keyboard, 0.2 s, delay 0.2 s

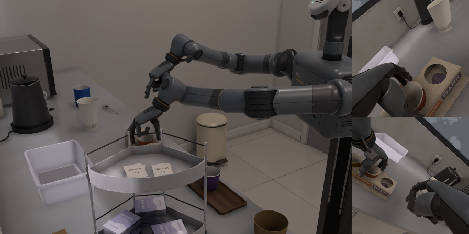R -77 527 1487, -1 100 -1, -94 -2 -34, 0, tips 36 77 94, 30 110 120, 6 40 64, -13 38 59. L -128 626 1272, 0 100 0, 99 0 17, 79, tips 17 1 124, 28 -95 125, 6 -94 124, -13 -41 66. Base. Camera 688, -1 39 92, 100 2 0

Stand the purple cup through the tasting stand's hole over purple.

L> r10
